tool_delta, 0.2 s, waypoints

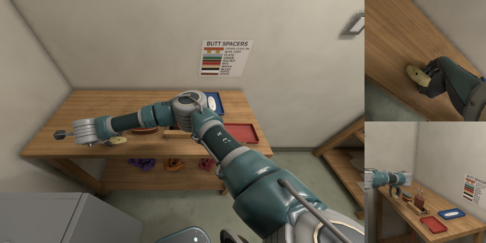R -319 530 358, -2 100 0, -14 -1 99, 37, tips 15 21 124, 21 73 125, 4 72 126, -13 69 121, -28 68 109. Base. Head -18 48. Camera 1365, 1 75 66, 100 -1 0

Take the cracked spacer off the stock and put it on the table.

R500500501500500500498t500499500i500501500m500501500r500501500l500500500 E500500
